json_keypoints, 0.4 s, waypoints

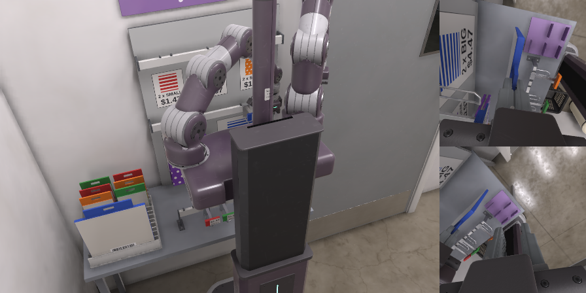R 279 -357 462, 0 0 -100, -49 -87 0, 26. L 331 -197 353, 5 1 -100, -100 -1 -5, 5. Base. Camera -790 313 1184, 77 -20 -61, -30 -95 -6
{"right": {"points": [279.5, -356.4, 581.5, 290.4, -337.0, 461.4, 268.0, -376.7, 461.6]}, "left": {"points": [325.5, -198.5, 472.6, 319.0, -197.1, 352.2, 343.7, -196.8, 353.4]}, "base": [0.0, 0.0, 0.000]}

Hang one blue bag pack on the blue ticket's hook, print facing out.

{"right": {"points": [278.9, -355.3, 581.9, 289.9, -336.0, 461.8, 267.5, -375.7, 462.0]}, "left": {"points": [327.5, -203.7, 470.8, 323.7, -202.8, 350.5, 343.8, -202.6, 351.5]}, "base": [0.1, 0.0, 0.000]}
